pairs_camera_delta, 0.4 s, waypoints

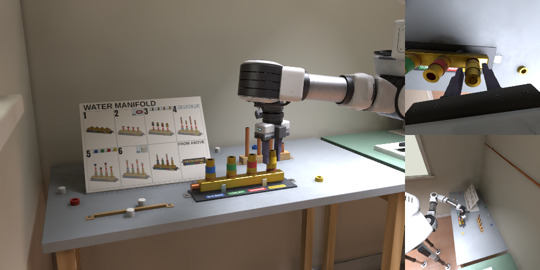R 223 76 1267, 2 97 24, 81 -16 56, 40. Base. Camera 1292, -2 -97 -24

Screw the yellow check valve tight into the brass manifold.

position x=+0 y=+0 z=+0 rotation rx=-0.9 ry=-50.1 rz=-12.7 | base forward=+0 left=+0 turn_left=+0.0
